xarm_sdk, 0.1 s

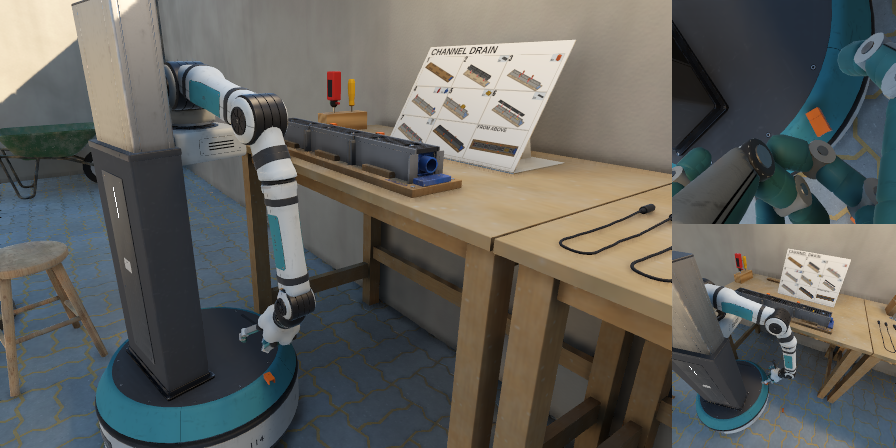R 70 -296 413, 12 65 -75, -13 -74 -66, 17, tips 0 28 100, 63 -20 147, 5 -10 118, -6 -9 119, -63 -20 147. Base. Camera -493 -1157 1100, 65 68 -34, 72 -69 -1
arm.set_servo_cartesian([70.0, -295.7, 412.9, -138.5, -0.3, -9.9])
arm.set_gripper_position(92)
arm.move_thumb(0.0, 28.0, 99.9)
arm.move_index(62.7, -20.4, 147.1)
arm.move_middle(4.6, -10.1, 118.5)
arm.move_ring(-6.0, -8.7, 119.4)
arm.move_little(-62.8, -20.1, 147.0)
base.move(0.0, 0.0, 0.0)

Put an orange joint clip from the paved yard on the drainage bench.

arm.set_servo_cartesian([69.9, -294.7, 392.3, -138.5, -0.2, -9.9])
arm.set_gripper_position(97)
arm.move_thumb(0.0, 28.3, 100.2)
arm.move_index(62.4, -20.2, 147.1)
arm.move_middle(-5.3, -11.6, 110.6)
arm.move_ring(4.1, -10.2, 111.6)
arm.move_little(-62.5, -19.9, 147.0)
base.move(0.0, 0.1, 0.0)
